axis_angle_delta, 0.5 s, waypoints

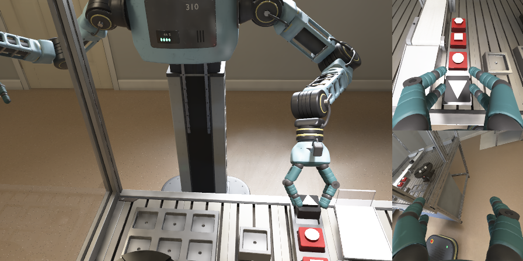R 382 -502 1040, 72 38 -58, 21 -92 -33, 112, tips 19 -66 131, 19 66 131, -19 66 131, -19 -66 131. L 519 331 887, 68 1 -73, 1 -100 0, 38, tips 19 27 131, 19 -27 131, -19 -30 131, -19 30 131. Camera 1082 181 1501, -79 -13 -59, -12 99 -6

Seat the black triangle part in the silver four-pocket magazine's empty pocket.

right position: 0.0 0.0 0.0; rotation: -0.24 -0.97 0.05 0.1
left position: 0.1 0.0 -1.5; rotation: 0.00 0.10 -0.99 0.5; gripper: 3.8; thumb: 0.0 0.0 0.0; middle: 0.0 3.4 -1.2; ring: 0.0 -3.4 -1.3
